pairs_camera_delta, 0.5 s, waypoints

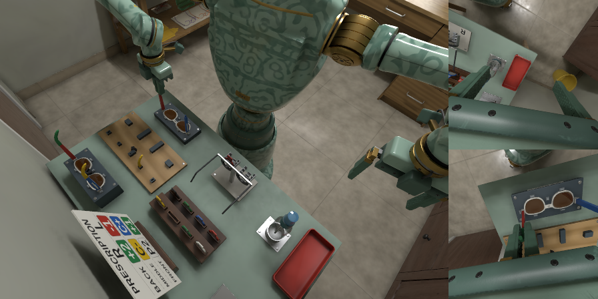R -216 -201 825, -7 51 86, 71 63 -32, 6. L 320 78 497, -6 50 86, 85 48 -22, 110. Base. Camera 759, 6 -50 -86

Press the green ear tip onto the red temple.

R: position x=-2 y=+5 z=+11 rotation rx=+0.9 ry=+0.2 rz=-0.1 grip=-5 | L: position x=+0 y=+0 z=+0 | base forward=+0 left=+0 turn_left=+0.0
